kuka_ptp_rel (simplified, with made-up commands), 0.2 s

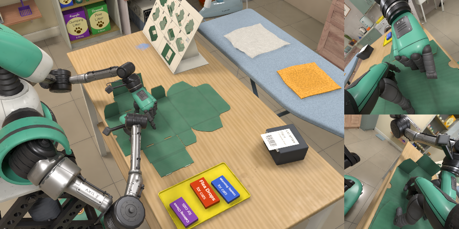R joints 50 46 -60 121 75 -61 -24, 369 -14 10, 1 7 -100, 8 99 7, 31, tips 15 15 107, 16 79 107, 6 44 75, -10 40 66, -22 39 59. L joints 40 27 -37 106 62 -79 -28, 461 27 12, 1 -2 -100, -26 96 -3, 74, tips 15 16 120, 15 -103 124, 6 -43 75, -10 -40 66, -22 -39 60. Torso joints 233. Base. Camera 131 -896 1026, 31 63 -71, 88 -47 -3

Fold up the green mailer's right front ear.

R: PTP_REL {A1 1.45, A2 2.63, A3 2.71, A4 2.50, A5 3.70, A6 -2.07, A7 0.35}
R: GRIP(31.8)
L: PTP_REL {A1 -0.04, A2 0.03, A3 -0.03, A4 0.20, A5 -0.08, A6 -0.02, A7 0.14}
L: GRIP(59.2)
